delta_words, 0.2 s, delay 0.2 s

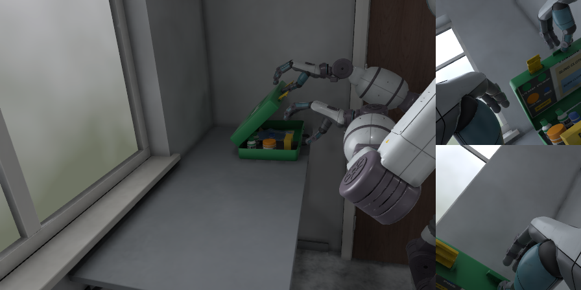R 247 289 1388, -72 65 24, -62 -76 20, 27, tips 21 34 152, 30 82 154, 5 81 154. L 264 396 1123, -67 65 37, 56 76 -31, 96, tips 22 1 153, 29 -116 155, 6 -116 155. Base. Camera 560, -3 36 93, 100 9 0

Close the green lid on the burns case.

R right 28 down 33 near 8 tipaway 0 open 35t501477499i500512500m501512500 L right 0t500500500i500500500m500500500 B500500500
